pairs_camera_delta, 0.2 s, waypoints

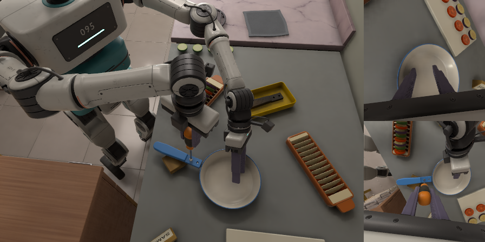R 23 47 644, 5 49 87, 77 53 -34, 28. L 187 175 773, 8 91 41, -47 40 -79, 48. Base. Camera 798, -4 -50 -86

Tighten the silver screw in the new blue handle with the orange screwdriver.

R: position x=+1 y=+1 z=+0 rotation rx=-1.2 ry=-13.6 rz=-23.2 grip=-28 | L: position x=-1 y=+4 z=+8 rotation rx=+1.2 ry=-0.6 rz=+0.3 grip=+1 | base forward=+0 left=+0 turn_left=+0.0
